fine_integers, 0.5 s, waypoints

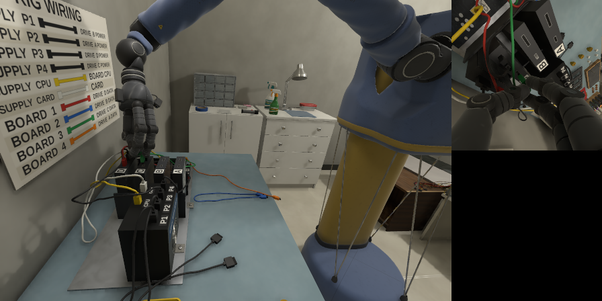R 288 -1082 1002, 49 14 -86, 54 72 43, 0, tips 0 -6 175, 15 7 179, -15 3 177. Base. Camera 787 -901 1231, -91 9 -41, 7 100 7
28837,-108221,100177,9312,25053,4379,0,0,-631,17513,1517,740,17921,-1517,313,17710,0,0,0

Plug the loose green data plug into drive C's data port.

28506,-108389,99511,8968,24454,4870,0,0,-441,17448,1517,166,17676,-1517,103,17611,11,10,12
